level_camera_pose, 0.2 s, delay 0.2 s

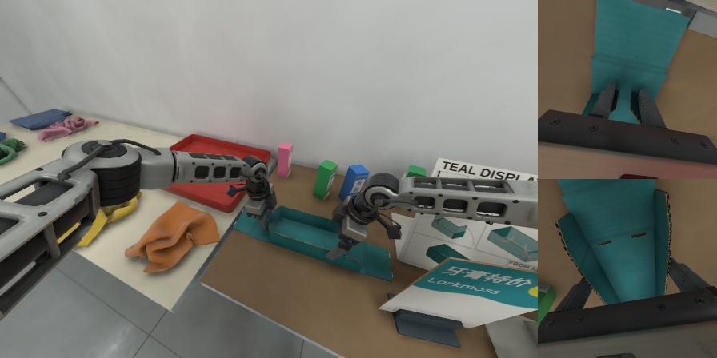R 187 463 290, -24 97 9, -34 0 -94, 110. L -8 491 367, 16 99 -6, 36 0 93, 38. Base. Head 0 40. Camera 1317, 0 64 77, 100 0 0
R547616323476597509466500406110 L498623342516599494536500593038 B500500500 E500500

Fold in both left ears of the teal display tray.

L500623341517598494536500593038
